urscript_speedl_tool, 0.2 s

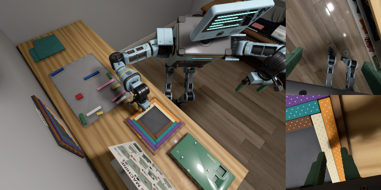R 14 886 451, 2 100 -1, -67 2 74, 28. L 594 653 456, 0 100 0, -100 0 -2, 110. Base. Camera 948, 2 85 53, 100 -3 0

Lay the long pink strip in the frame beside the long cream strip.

speedl(in_tool([0.032, 0.225, -0.004, 0.00, 0.00, 0.00]), a=5) # right
rq_move(191) # right
speedl(in_tool([0.000, 0.000, 0.000, 0.00, 0.00, 0.00]), a=5) # left
rq_move(0) # left
set_base([0.000, 0.000, 0.00])
